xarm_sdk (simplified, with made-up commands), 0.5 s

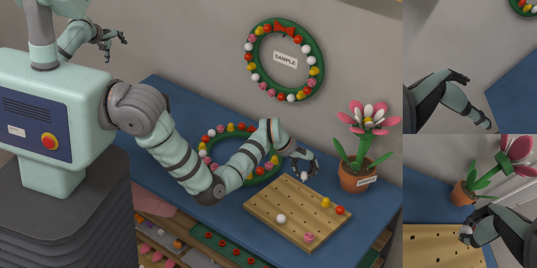R 421 -580 787, -4 -13 -99, 39 -91 11, 16, tips 13 23 104, 20 52 105, 5 53 105. L 570 146 970, 25 -5 -97, -95 16 -26, 81, tips 13 10 103, 18 -89 104, 3 -90 105. Base. Camera -930 -814 2021, 72 31 -63, 39 -92 0
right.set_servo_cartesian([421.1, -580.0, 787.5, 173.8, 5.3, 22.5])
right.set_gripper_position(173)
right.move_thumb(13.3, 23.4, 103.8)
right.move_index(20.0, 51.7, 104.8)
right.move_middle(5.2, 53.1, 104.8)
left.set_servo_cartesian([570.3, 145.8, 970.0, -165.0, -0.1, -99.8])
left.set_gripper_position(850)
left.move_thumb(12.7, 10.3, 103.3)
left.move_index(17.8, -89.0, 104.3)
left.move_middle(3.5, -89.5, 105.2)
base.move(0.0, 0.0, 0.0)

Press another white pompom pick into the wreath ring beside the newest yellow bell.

right.set_servo_cartesian([513.8, -494.1, 786.1, 173.8, 5.1, 30.6])
right.set_gripper_position(1)
right.move_thumb(14.3, 42.2, 97.4)
right.move_index(18.0, 42.2, 101.4)
right.move_middle(5.2, 44.6, 101.3)
left.set_servo_cartesian([570.2, 145.8, 970.2, -165.0, -0.2, -99.8])
base.move(-0.1, 0.0, 0.0)
